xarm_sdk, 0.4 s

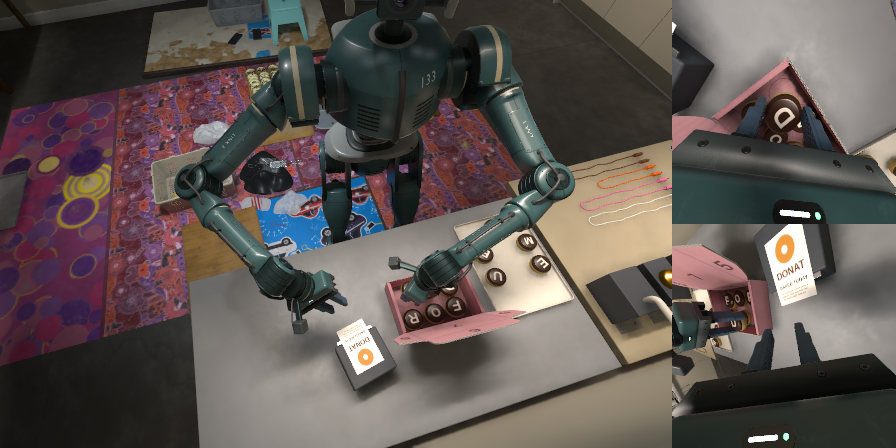R 485 -196 161, 15 55 -82, 22 -83 -52, 30. L 455 8 96, -11 -11 -99, -73 68 0, 49. Base. Camera 688 -209 946, -48 5 -88, 14 99 -2
right.set_servo_cartesian([484.6, -195.7, 161.1, -147.9, -13.8, 6.0])
right.set_gripper_position(232)
left.set_servo_cartesian([454.8, 8.3, 96.4, 179.8, -8.9, -132.9])
left.set_gripper_position(379)
base.move(0.0, 0.0, 0.0)

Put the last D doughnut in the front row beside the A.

right.set_servo_cartesian([484.6, -195.6, 161.3, -147.9, -13.8, 6.1])
left.set_servo_cartesian([451.5, 7.8, 54.1, 179.9, -8.9, -132.5])
left.set_gripper_position(372)
base.move(-0.1, 0.1, 0.0)
